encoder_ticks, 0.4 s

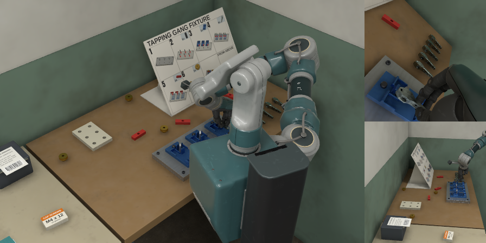R joints 108 36 -118 117 77 -104 145, 473 -172 81, -4 -7 -100, 36 -93 5, 0, tips 15 38 123, 23 54 125, 6 52 125, -10 43 56, -22 42 51. Torso joints 604. Base. Camera -713 475 1159, 72 -30 -62, -38 -92 0
3281,2455,710,3374,2921,866,3701,0,15,38,123,23,54,125,6,52,125,-10,43,56,-22,42,51,604,0,0,2048

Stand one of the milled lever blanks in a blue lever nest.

3281,2458,701,3395,2886,876,3681,0,17,55,117,22,46,122,5,43,120,-11,44,55,-21,41,51,604,0,0,2048
